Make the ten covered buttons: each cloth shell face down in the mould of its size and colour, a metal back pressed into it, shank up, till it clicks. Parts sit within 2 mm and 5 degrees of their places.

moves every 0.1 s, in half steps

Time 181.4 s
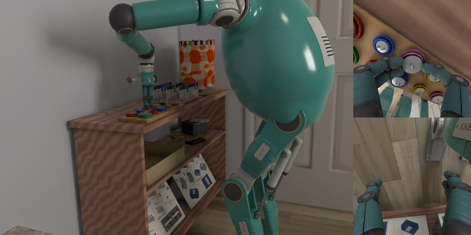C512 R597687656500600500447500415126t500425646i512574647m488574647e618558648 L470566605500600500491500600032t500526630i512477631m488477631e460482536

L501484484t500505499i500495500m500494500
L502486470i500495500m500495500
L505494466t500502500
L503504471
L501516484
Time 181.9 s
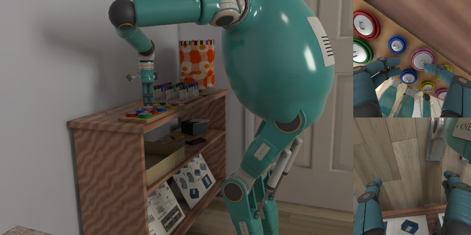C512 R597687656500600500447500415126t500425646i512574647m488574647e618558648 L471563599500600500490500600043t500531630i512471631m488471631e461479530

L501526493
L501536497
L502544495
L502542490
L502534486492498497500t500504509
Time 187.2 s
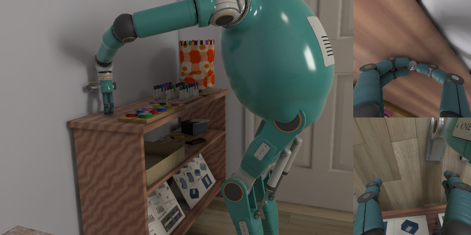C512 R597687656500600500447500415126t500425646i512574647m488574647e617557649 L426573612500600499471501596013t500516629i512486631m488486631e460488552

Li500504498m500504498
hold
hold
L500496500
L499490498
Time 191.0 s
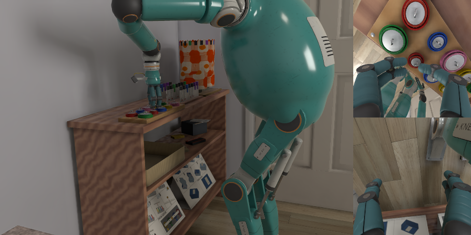C512 R597687656500600500447500415126t500425646i512574647m488574647e618558648 L477563582500600499470501596022t500521630i512482631m488482631e466475515

L509504482
L505516488
L501524497
L501532497
L502538495e496516509
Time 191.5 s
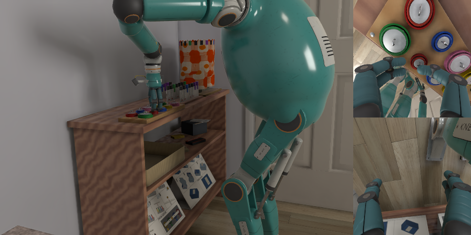C512 R597687656500600500447500415126t500425646i512574647m488574647e618558648 L478566581499600501471499596020t500518623i512481631m488481631e467476514

L503536492t500504506
L503530489
L504514487t500507511
L504496487t500508513
L503484489t500507512
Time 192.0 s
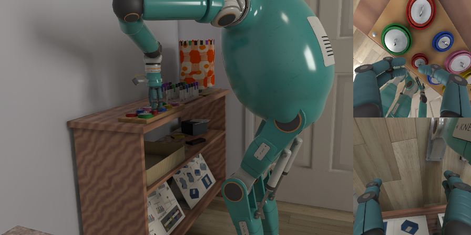C512 R597687656500600500447500415126t500425646i512574647m488574647e617557649 L478564580499600500471499596023t500520628i512481631m488481631e467475514

L500476496t500507510
L500482500
Lt500499499
Lt500496495
Lt500495494
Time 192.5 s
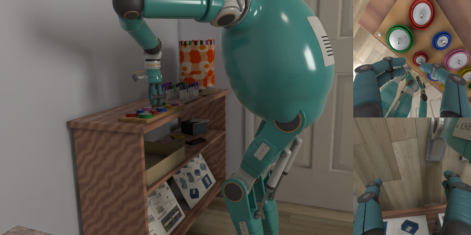C512 R597687656500600500447500415126t500425646i512574647m488574647e617557649 L478562580500600499470501596025t500523632i512481631m488481631e468473513

L498498501t500501496i500496500m500496500
L500484500t500510499i500488500m500488500
L500468500500506500500t500515505i500480510m500480510
L500448500500516500500t500519514i500481515m500481515
L500432500500528500500t500515514
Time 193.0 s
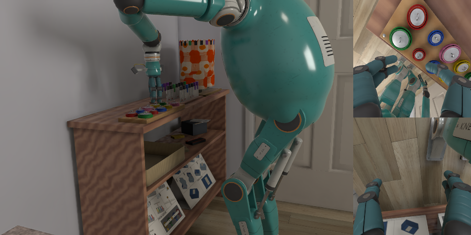C512 R597687656500600500447500415126t500425646i512574647m488574647e617557649 L478553580500600500479500598062t500539639i512460642m488460642e469469511

L499430498500534500500i500492507m500491507
L500436500502536499500
L500452500499528498500t500501501i500497501
L500468500499520498500
L498486501500510500500t500501499
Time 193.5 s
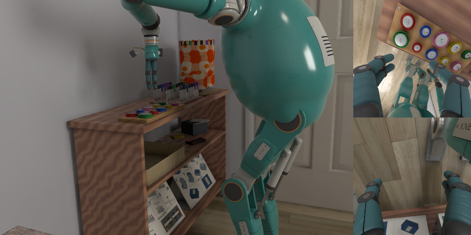C512 R597687656500600500447500415126t500425646i512574647m488574647e617557649 L478539580500600500504500600074t500545645i512455646m488454646e471461508

Lt500501500
hold
hold
hold
hold
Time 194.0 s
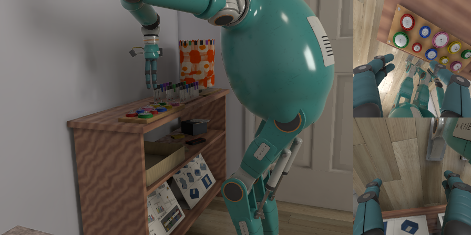C512 R597687656500600500447500415126t500425646i512574647m488574647e617557649 L478539580500600500505500600075t500546645i512455646m488454646e472461508

hold
hold
hold
hold
hold
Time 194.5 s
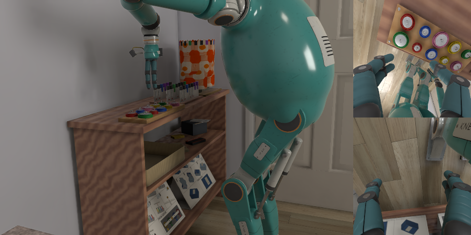C512 R597687656500600500447500415126t500425646i512574647m488574647e617557649 L478539580500600500505500600075t500546645i512455646m488454646e472461508

done
